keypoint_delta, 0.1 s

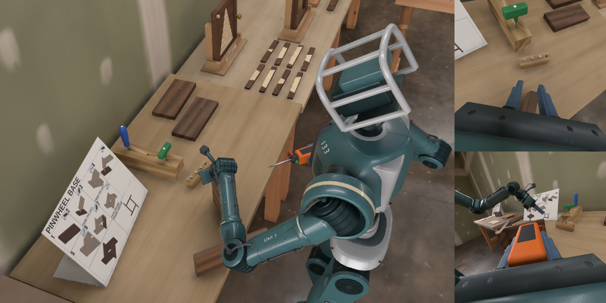R 268 1263 1236, -92 1 -39, -39 0 92, 42. L -86 1288 1160, -29 79 55, 88 -1 47, 30. Base. Camera 2240, -1 71 71, 100 2 0

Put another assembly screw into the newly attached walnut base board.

R500500500496499509504499491 L500500500500500499500500499 B503496500
